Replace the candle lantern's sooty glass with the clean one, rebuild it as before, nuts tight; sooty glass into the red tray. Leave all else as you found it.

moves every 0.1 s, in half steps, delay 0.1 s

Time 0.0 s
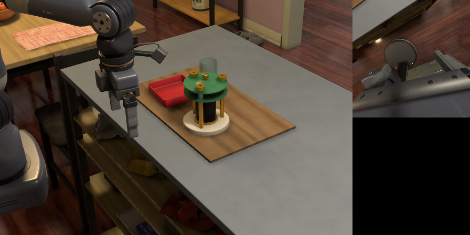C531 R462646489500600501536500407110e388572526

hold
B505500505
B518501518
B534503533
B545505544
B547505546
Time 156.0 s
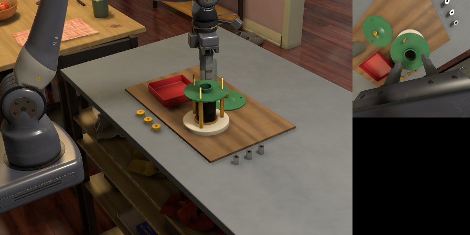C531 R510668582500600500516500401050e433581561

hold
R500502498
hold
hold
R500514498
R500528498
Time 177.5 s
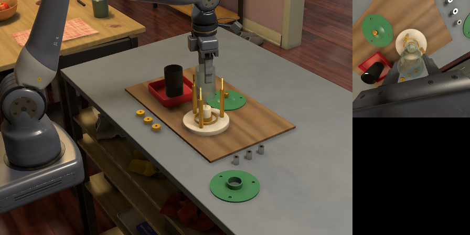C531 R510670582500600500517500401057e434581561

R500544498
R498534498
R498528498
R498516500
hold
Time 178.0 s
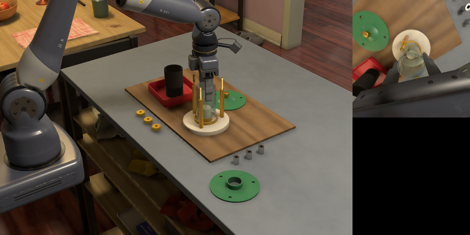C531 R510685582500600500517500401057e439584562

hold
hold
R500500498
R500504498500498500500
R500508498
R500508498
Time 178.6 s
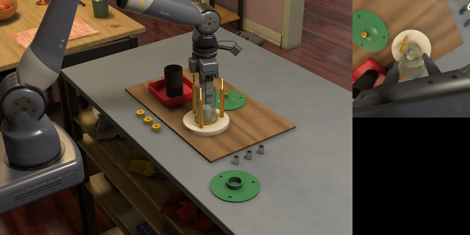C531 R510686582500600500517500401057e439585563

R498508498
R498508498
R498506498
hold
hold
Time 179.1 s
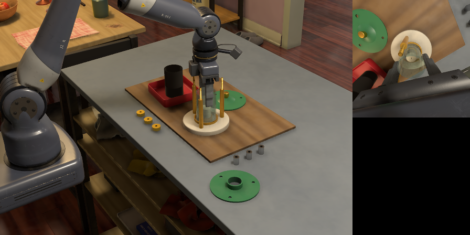C531 R510688582500600500517500402057e440585563

R498502500500500500512
hold
hold
hold
R500486498
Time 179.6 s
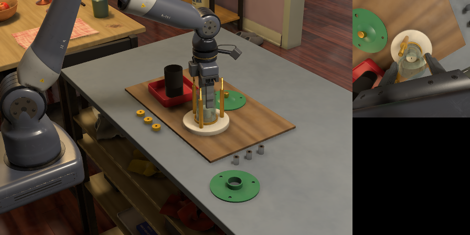C531 R510689582500600500517500402069e440585563

R500464498
R498446498
R498436498
R498434498
R500432498
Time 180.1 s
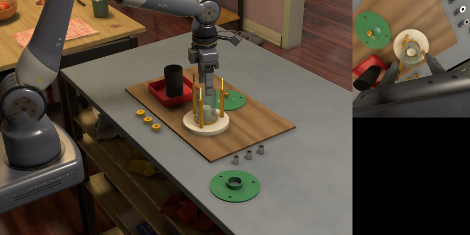C531 R510677582500600500517500402069e436583562

R500430490
R504424473
R508442446
R514480417
R517516400
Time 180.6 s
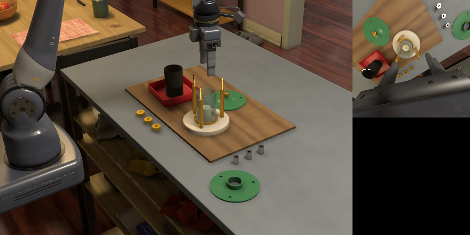C531 R511660574500600500518500402069e431579558

R517534400
R516544403
R516548407
R516552408
R515554411
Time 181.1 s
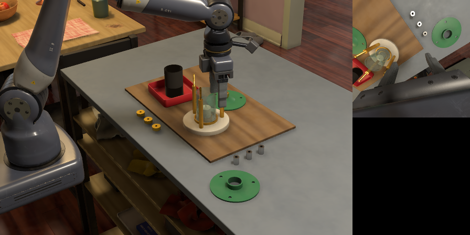C531 R516671548500600501518501402069e436582549

R515558411
R515558413498500500500
R513560415
R514562417
R513564423
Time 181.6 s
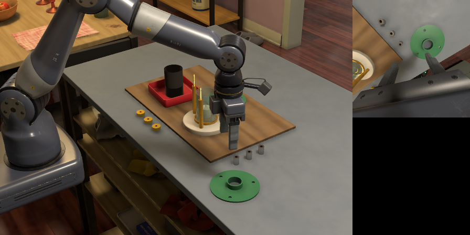C531 R521687524500600500517500402069e446589540

R510562434500500500500
R507552452
R503538477
R501522494
R500508500
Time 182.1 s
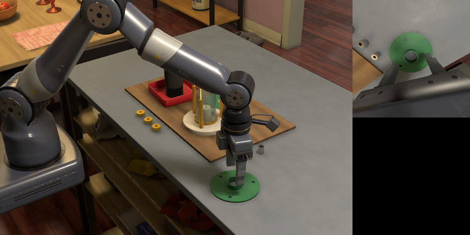C531 R523701511499600500517500402069e454597531

hold
hold
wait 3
R496498503
hold
hold
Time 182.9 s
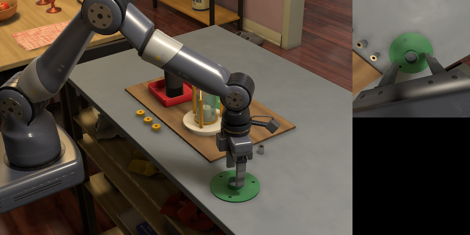C531 R523702511500600500517500402069e455598531

hold
R500516500500502500481
R500530500
R498532500
R498524500
R498512500
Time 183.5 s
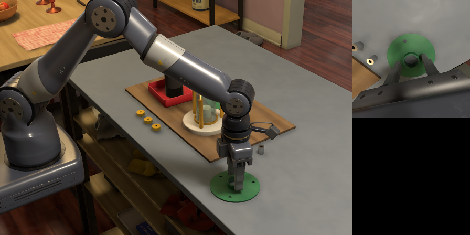C531 R523706511499600500517500401052e456600531

hold
hold
R498498500500500500460
R498498500500500500460
R498498500500500500460
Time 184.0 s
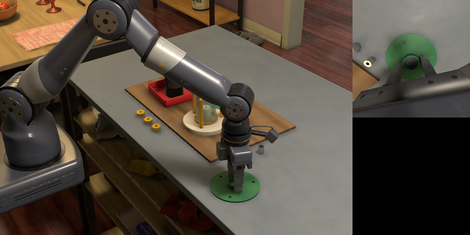C531 R523708511499600500517500401040e457601530

R498500500500500498490
R498498500500500498490
R498500500500500500490
hold
hold
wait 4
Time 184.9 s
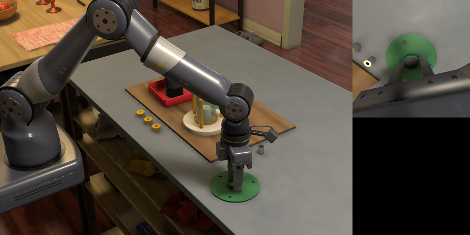C531 R523708511500600500517500401039e457600530

R500500500
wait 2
R498476500
R498450502
R496422513
R494408527
R491406546
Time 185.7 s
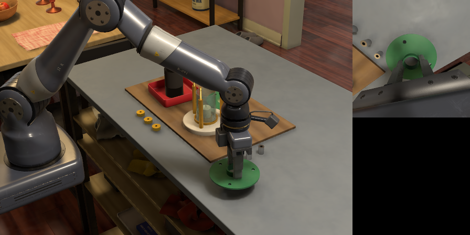C531 R523697513500600500517500401039e453596532

R487414561
R483426573
R482436582
R483444588
R482452592
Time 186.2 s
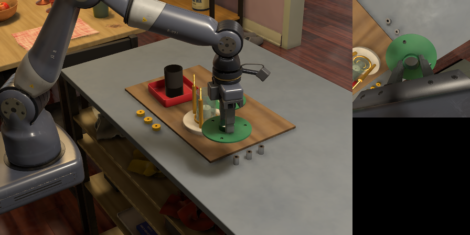C531 R519676532500600500517500401039e443586541

R480460596
R480464598
R481470600
R481476600
R481480600
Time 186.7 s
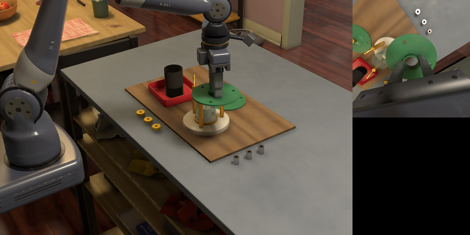C531 R514667558500600500517500401039e435581552

R480486598500502500500
R483496588
R486506571
R490514544
R496518517
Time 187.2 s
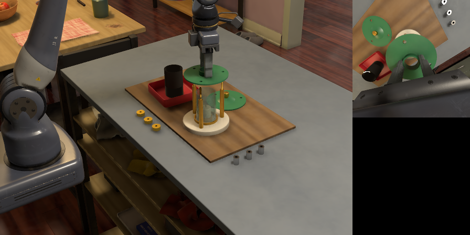C531 R510666582500600499516499401039e433580560

R498512500502500500500
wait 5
R500498498
hold
hold
hold
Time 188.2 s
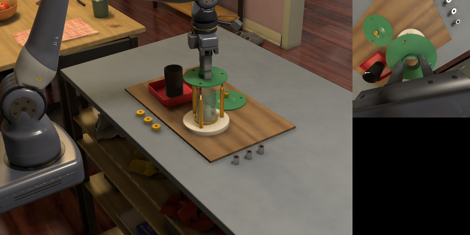C531 R510668582500600500516500401039e433581561

R498500498
R498504498
R500508498
R500510498
R498510498
R498508498
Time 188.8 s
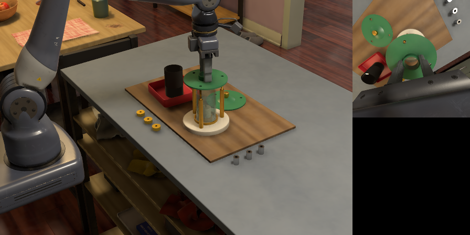C531 R510670582500600500516500401039e434581561

R498508500
R500510500
R500510498
R498508498
R498508498
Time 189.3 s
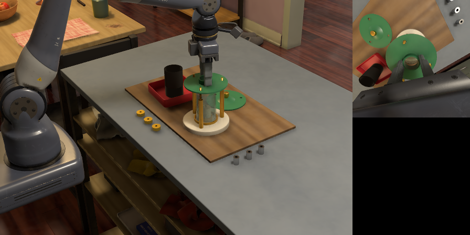C531 R510673582500600500516500401039e435582561

R498508500
R500508500
R500508498
R498510498
R498510498
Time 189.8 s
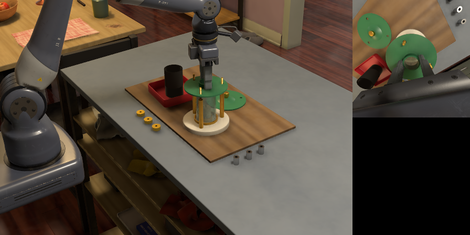C531 R510676582500600500516500401039e436582562

R498510500
R500508498
R500508498
R498508498
R498506500
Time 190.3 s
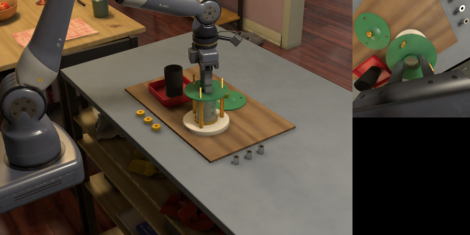C531 R510679582500600500516500401039e437583562

hold
hold
R500502498500500500510
R500502498500500500509
hold
R498498500
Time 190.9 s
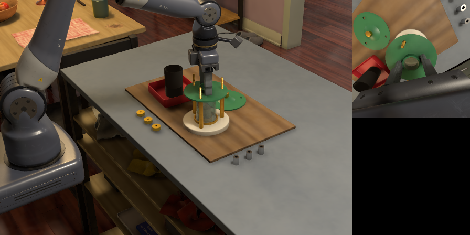C531 R510680582500600500516500401049e437583562

R498484500
R498462498
R503440493
R512428484500502500500
R529448465500506500500
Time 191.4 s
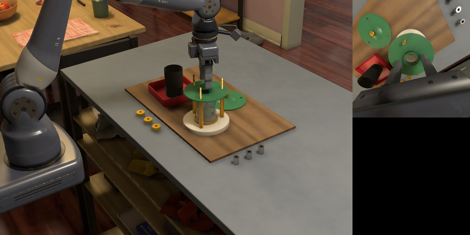C531 R510674582500600500516500401048e435582561

R552492442500508500500
R566530427500508500500
R568548425500508500500
R566554427500510500500
R562558432500510498500
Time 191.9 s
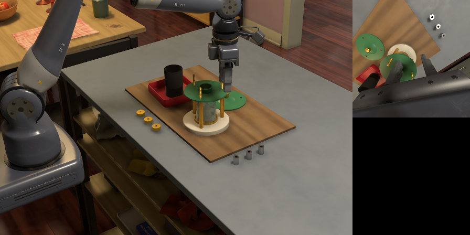C531 R524672567499600500509500400048e445587556

R561564434500508498500
R557568437500508498500
R552572442500510500500
R543570451500508500500
R529562467498506498500
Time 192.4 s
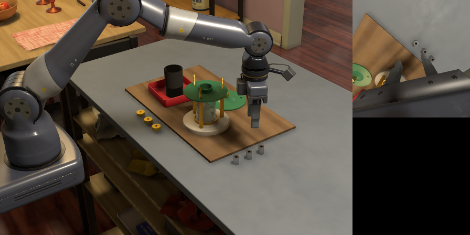C531 R541690550499600501500501400048e461602549

R512544486
R502526498500502498500
hold
hold
R498498500
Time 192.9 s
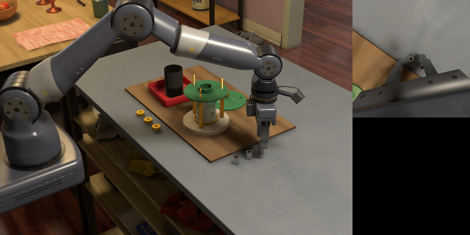C531 R545701545500600500497500400048e467609547

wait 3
R496498501
hold
hold
R498498500
hold
R498500500500500500480
R498516500
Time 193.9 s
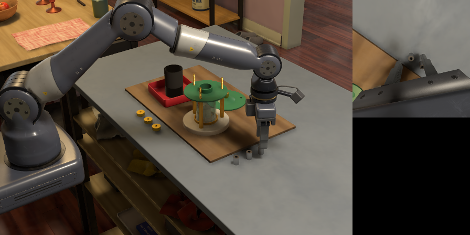C531 R545701545500600500497500400048e466609547

R498532500
R498534500
R498526500
R498514498
hold
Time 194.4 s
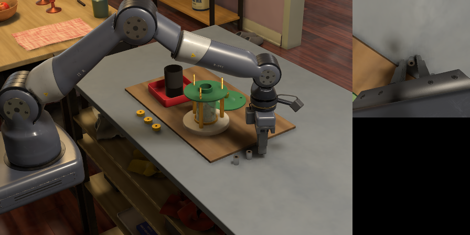C531 R545707546500600500497500400028e468612547

hold
hold
R498498500500500500472
hold
hold
hold
